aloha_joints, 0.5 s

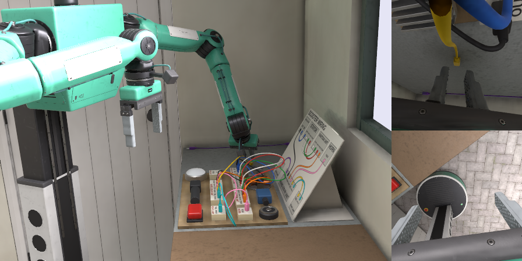R joints 77 57 -73 127 -92 99 -112, 456 -243 376, 0 0 -100, 1 -100 0, 110. L joints 69 64 -123 97 43 -72 -27, 423 565 50, -2 59 -81, -100 -5 -1, 24. Torso joints 880. Base. Camera 1026 -1109 671, -43 86 -27, 90 43 -5
[1.211, 1.117, -2.142, 1.699, 0.758, -1.259, -0.464, 0.22, 1.336, 0.998, -1.274, 2.209, -1.613, 1.726, -1.961, 1.00, 0.880, 0.000, 0.000, 0.000]

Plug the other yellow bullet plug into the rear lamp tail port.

[1.169, 1.082, -2.120, 1.589, 0.829, -1.241, -0.437, 0.22, 1.336, 0.998, -1.274, 2.209, -1.613, 1.726, -1.961, 1.00, 0.880, 0.000, 0.000, 0.000]
